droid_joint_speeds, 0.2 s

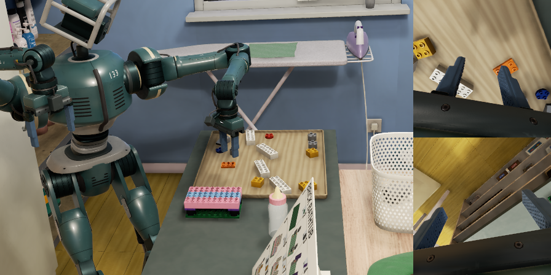R joints -31 139 51 93 130 -94 18, 433 -250 326, 1 0 -100, -35 94 0, 110. L joints 102 70 -103 116 -87 86 -42, 398 315 95, 0 0 -100, -100 -5 0, 49. Torso joints 368. Base. Camera 1961 -648 945, -80 45 -40, 52 85 -7

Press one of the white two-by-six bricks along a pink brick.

[0.00, 0.00, 0.00, 0.00, 0.00, 0.00, 0.00, 0.00, 0.02, 0.97, 0.04, 0.44, -0.13, 0.16, 0.41, 0.55, 0.000, 0.000, 0.000, 0.00]
